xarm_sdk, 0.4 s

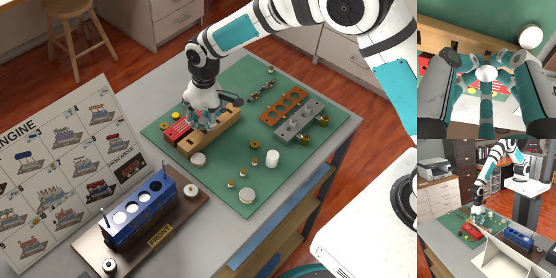R 620 101 92, 0 0 -100, 51 86 0, 25, tips 0 -20 146, 19 -6 147, 12 16 146, -12 16 146, -19 -7 146. Base. Camera 43 588 951, 47 -41 -78, -65 -76 1
arm.set_servo_cartesian([620.3, 101.0, 92.5, 179.8, 0.2, 149.4])
arm.set_gripper_position(133)
arm.move_thumb(0.0, -20.2, 146.0)
arm.move_index(19.2, -6.3, 146.6)
arm.move_middle(12.4, 16.4, 145.8)
arm.move_ring(-12.3, 16.2, 146.3)
arm.move_little(-19.1, -6.6, 146.3)
base.move(0.0, 0.0, 0.0)

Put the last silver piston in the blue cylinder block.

arm.set_servo_cartesian([612.1, 117.8, 188.9, 179.8, 0.1, 149.4])
arm.set_gripper_position(54)
arm.move_thumb(0.0, -12.0, 142.1)
arm.move_index(5.8, -1.3, 139.3)
arm.move_middle(5.0, 6.4, 139.4)
arm.move_ring(-3.7, 5.3, 138.9)
arm.move_little(-5.9, -2.6, 139.6)
